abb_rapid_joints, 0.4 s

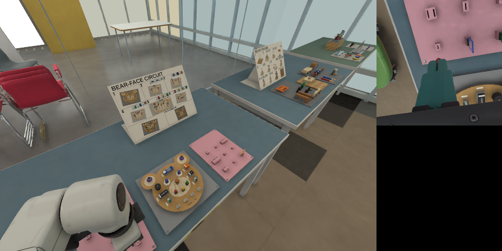R joints -85 81 104 109 -77 -79 64, 677 195 102, 0 0 -100, 100 0 0, 1. Torso joints 457. Base. Camera 507 143 585, 57 -47 -67, -63 -78 0
MoveAbsJ [-84.9,81.4,104.0,108.6,-77.1,-79.5,64.2], vmax, fine, tool0;
g_MoveTo 0.8;
Set_torso [457.0];
Set_base [0.0,0.0,0.0];

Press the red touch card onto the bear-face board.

MoveAbsJ [-74.9,78.8,104.2,115.1,-73.7,-82.1,47.4], vmax, fine, tool0;
g_MoveTo 0.4;
